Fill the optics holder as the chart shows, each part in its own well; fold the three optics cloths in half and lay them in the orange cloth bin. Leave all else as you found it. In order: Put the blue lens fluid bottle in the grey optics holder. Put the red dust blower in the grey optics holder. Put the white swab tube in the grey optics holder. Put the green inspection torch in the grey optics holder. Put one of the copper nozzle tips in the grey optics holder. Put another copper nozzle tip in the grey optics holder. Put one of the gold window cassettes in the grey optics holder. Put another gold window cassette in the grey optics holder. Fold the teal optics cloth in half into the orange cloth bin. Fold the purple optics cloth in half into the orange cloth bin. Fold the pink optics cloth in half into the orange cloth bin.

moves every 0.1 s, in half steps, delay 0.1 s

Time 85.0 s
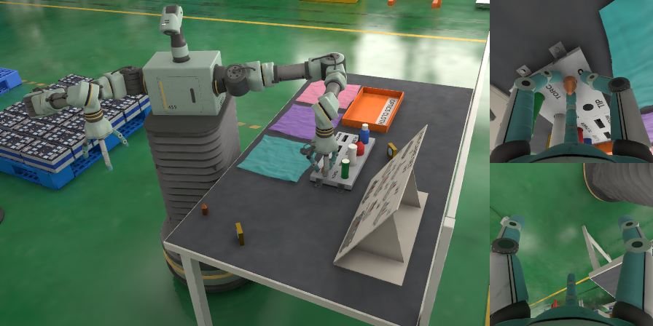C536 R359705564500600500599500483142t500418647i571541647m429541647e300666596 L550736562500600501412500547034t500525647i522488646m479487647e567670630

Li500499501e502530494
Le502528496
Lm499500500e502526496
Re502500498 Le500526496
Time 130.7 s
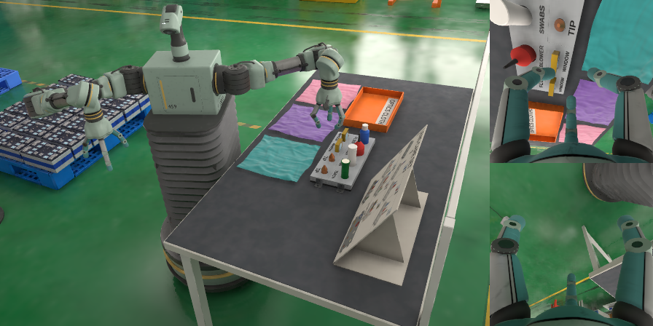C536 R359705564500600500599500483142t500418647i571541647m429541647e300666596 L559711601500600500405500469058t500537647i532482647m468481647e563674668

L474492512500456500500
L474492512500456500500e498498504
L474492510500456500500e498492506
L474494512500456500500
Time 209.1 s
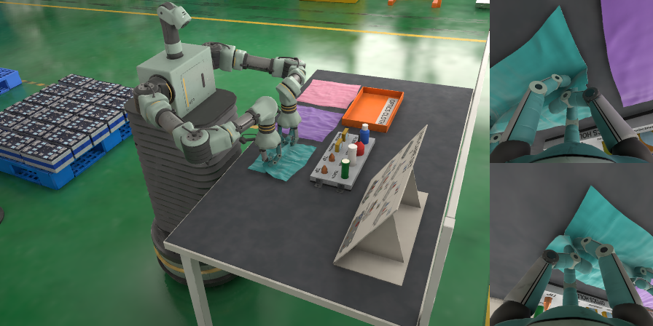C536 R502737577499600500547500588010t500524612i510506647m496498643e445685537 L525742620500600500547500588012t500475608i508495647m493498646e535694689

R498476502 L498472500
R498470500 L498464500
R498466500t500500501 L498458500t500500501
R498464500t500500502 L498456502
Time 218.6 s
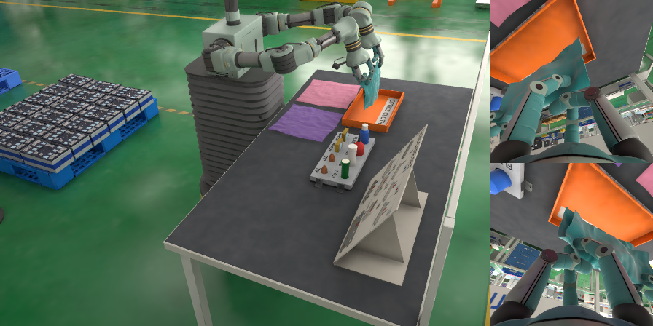C536 R609702655534592482547500588010t500523613i510506647m496498643e523662644 L631702697534592482547500588012t500475607i508496646m493499646e590666773

R572504461492500484500 L572504461492500484500
R570512461490500484500t500500498 L572510463490500484500
R564520465492500484500 L566518465492500484500t500500498
R550532472492500488500 L552530472492500486500
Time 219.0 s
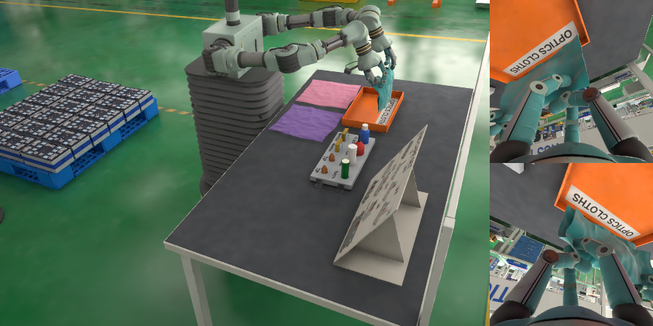C536 R621704649541588478547500588010t500523612i510506647m496498643e528665651 L643703691541588478547500588012t500474609i508496646m493499646e588667766

R536538480494500490500 L538538480
R520540488 L520540488496500494500e496526480
R508534494t500500501 L510536494498500496500e496518490
R502524498 L502526498t500500501
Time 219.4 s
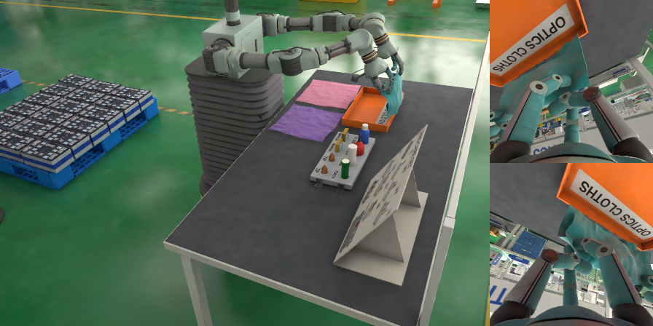C536 R626710646544586476547500588010t500523612i510506647m496498643e530670653 L649710688545586476547500588012t500474607i508496646m493499646e587671763

R498516500500500498500t500500502e504510506 L500516500
Rt500500502e500502504 Lt500500502
R496502500 L498502502t500500502
Rt500500498
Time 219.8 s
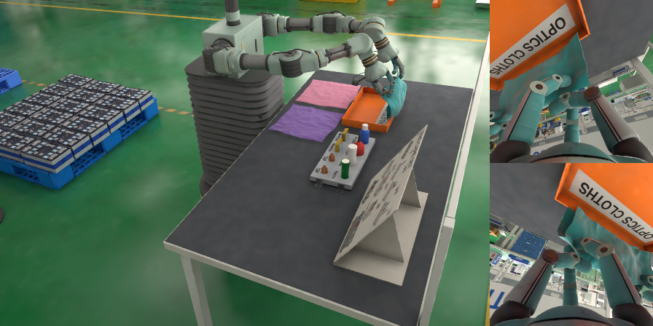C536 R627712646545586476547500588010t500523614i510506647m496498643e530671653 L649712688545586476547500588012t500475609i508496646m493499646e587672763

Lt500500498
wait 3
Rt500500501
Lt500500501
Rt500500502
Rt500500502 Lt500500502
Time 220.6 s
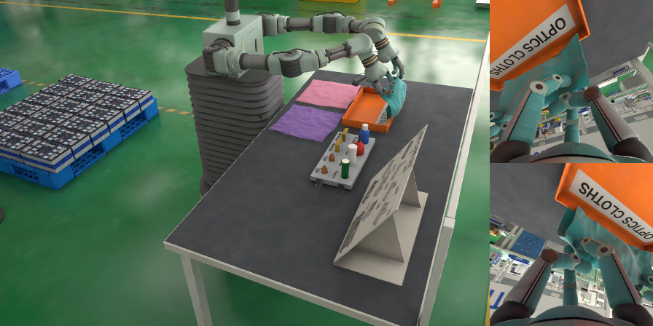C536 R627712646545586476547500588010t500523613i510506647m496498643e530671653 L649712688545586476547500588012t500474608i508496646m493499646e588672763

Lt500500502
R494496502t500500498 L494496502
Lt500500498
hold
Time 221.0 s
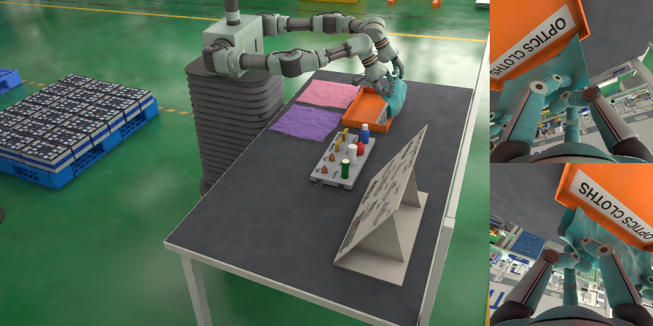C536 R627712646545586476547500588010t500523612i510506647m496498643e530670652 L649712688545586476547500588012t500474609i508496646m493499646e588672763

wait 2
Rt500500501
Lt500500501
Rt500500502
R494498502t500500502 L496496502t500500502
R492496502 L492494502t500500502
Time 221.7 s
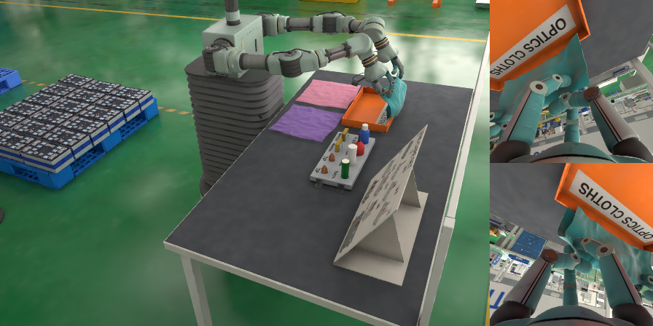C536 R626712646545586476547500588010t500523614i510506647m496498643e530670652 L649712688545586476547500588012t500474608i508496646m493499646e588672763

R488494504t500500498 L490494504
R484492504 L486492506t500500498
R480490506 L482490506
R478492508 L478490508
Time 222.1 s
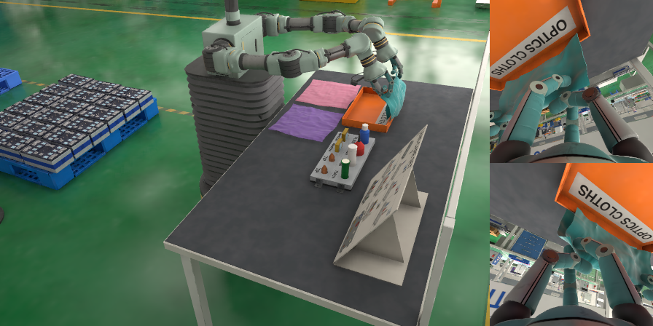C536 R625712646545586476547500588010t500523612i510506647m496498643e528670650 L648712689545586476547500588012t500474608i508496646m493499646e588672765

R476494510 L476494510
R476498510 L476500510
R478502510t500500501 L478502510t500500501
R480506510t500500502 L480506508
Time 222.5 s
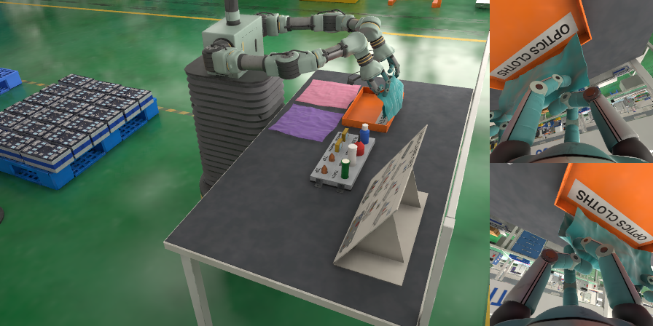C536 R622711648545586476547500588010t500523612i510506647m496498643e526670647 L644711690545586476547500588012t500474607i508496646m493499646e589672768

R484506508 L484506508t500500502
R486506506 L488506508t500500502
R490502504t500500499 L490502506
R492502504t500500498 L492500504t500500498
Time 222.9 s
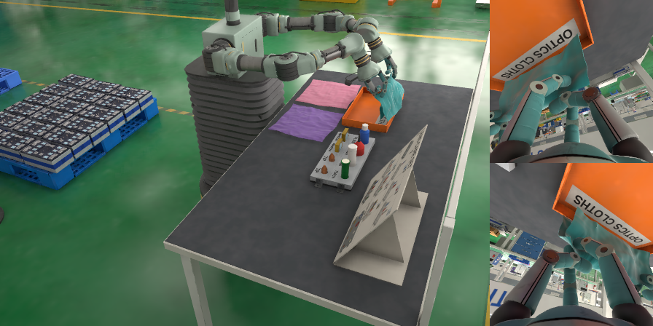C536 R620713648545586476547500588010t500523613i510506647m496498643e525671645 L643713691545586476547500588012t500474610i508496646m493499646e590672770

hold
hold
L496498502
R496496500t500500501
